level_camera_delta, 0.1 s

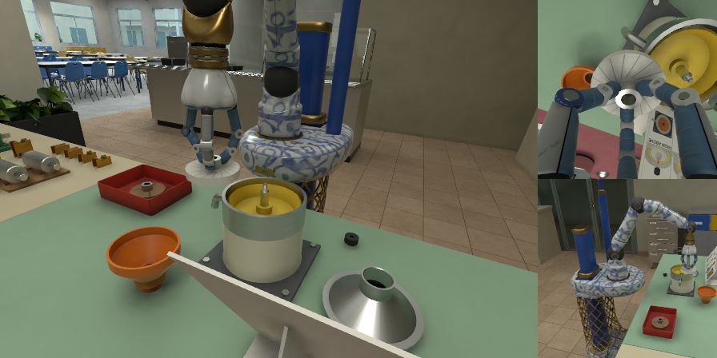R -93 180 469, -1 100 -1, 89 1 -45, 22, tips 0 -17 146, 17 10 146, -18 10 146. Base. Camera 400, 2 42 91, 100 -4 0

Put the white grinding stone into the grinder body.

R552491501500500499485t500520489i475485483m527486482 B500500500
